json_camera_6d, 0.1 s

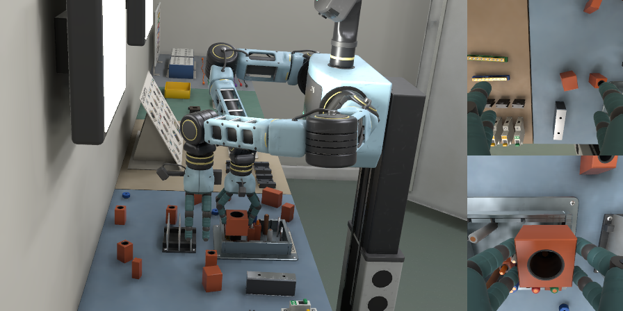R 10 167 1636, -7 93 37, -100 -4 -9, 53, tips 19 -34 130, 19 35 131, -19 35 131, -19 -34 131. L -81 145 1336, -6 93 36, -6 -36 93, 112, tips 19 66 131, 19 -66 131, -19 -66 131, -19 66 131. Base. Camera 1722, 6 -93 -36
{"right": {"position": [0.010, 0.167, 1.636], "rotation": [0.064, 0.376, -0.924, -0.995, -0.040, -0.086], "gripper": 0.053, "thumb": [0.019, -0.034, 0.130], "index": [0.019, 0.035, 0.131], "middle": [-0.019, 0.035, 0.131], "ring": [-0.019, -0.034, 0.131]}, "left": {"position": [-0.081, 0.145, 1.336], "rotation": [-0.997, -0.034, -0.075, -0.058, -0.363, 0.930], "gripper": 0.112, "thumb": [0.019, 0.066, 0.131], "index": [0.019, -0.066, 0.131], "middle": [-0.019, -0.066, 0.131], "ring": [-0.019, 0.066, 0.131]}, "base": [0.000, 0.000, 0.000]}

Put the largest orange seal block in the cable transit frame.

{"right": {"position": [0.010, 0.173, 1.638], "rotation": [0.064, 0.376, -0.924, -0.996, -0.040, -0.086], "gripper": 0.038, "thumb": [0.019, -0.010, 0.124], "index": [0.019, -0.003, 0.118], "middle": [-0.019, -0.004, 0.117], "ring": [-0.019, 0.004, 0.117]}, "left": {"position": [-0.081, 0.145, 1.336], "rotation": [-0.997, -0.034, -0.075, -0.058, -0.363, 0.930], "gripper": 0.112, "thumb": [0.019, 0.066, 0.131], "index": [0.019, -0.066, 0.131], "middle": [-0.019, -0.066, 0.131], "ring": [-0.019, 0.066, 0.131]}, "base": [0.000, 0.000, 0.000]}
